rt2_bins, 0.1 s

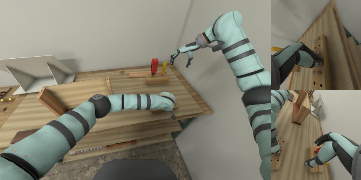R 558 -238 314, 0 0 -100, 42 91 0, 62, tips 12 2 105, 18 76 105, 4 77 105. L 462 -189 57, 16 16 -97, -71 70 0, 0, tips 13 -33 105, 18 -42 105, 3 -46 106. Base. Head 0 42. Camera 118 -2 579, 69 0 -73, 0 -100 0

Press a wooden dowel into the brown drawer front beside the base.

0 128 128 128 128 128 128 60 128 128 128 128 128 128 128 128 128 128 128 129 128 128 128 255 128 128 128 128 128 128 128 128 128 128 128 128 128 128
